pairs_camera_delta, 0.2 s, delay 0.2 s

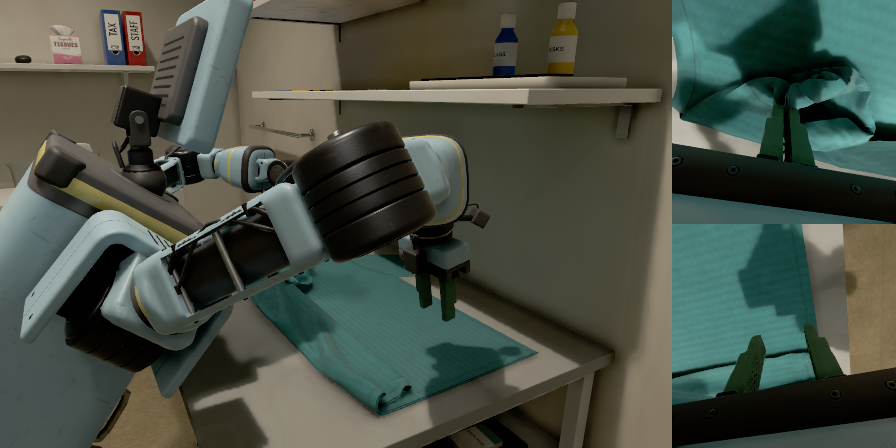R 162 132 753, 15 92 36, 51 24 -83, 42. L -136 83 1154, -9 97 21, 53 23 -82, 4. Base. Camera 1236, 0 -96 -27

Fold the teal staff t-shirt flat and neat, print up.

R: position x=+0 y=+0 z=+0 | L: position x=-9 y=+23 z=+5 rotation rx=+0.9 ry=+2.2 rz=-1.0 grip=+2
